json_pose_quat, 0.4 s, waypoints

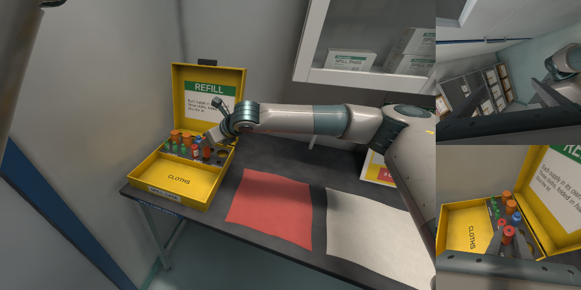R 697 26 116, 54 47 -70, 66 -75 0, 28. L 48 291 666, -63 24 -73, 63 -39 -67, 128. Base. Head -2 36. Camera 142 -3 512, 81 -3 -59, -4 -100 0
{"right": {"position": [0.697, 0.026, 0.116], "rotation": [0.135, -0.864, -0.324, -0.362], "gripper": 0.028}, "left": {"position": [0.048, 0.291, 0.666], "rotation": [0.285, -0.802, -0.473, 0.227], "gripper": 0.128}, "base": [0.000, 0.000, 0.000], "head": [-0.036, 0.629]}

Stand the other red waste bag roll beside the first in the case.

{"right": {"position": [0.697, 0.028, 0.102], "rotation": [0.136, -0.863, -0.323, -0.363], "gripper": 0.024}, "left": {"position": [0.049, 0.290, 0.666]}, "base": [0.000, 0.000, 0.001]}
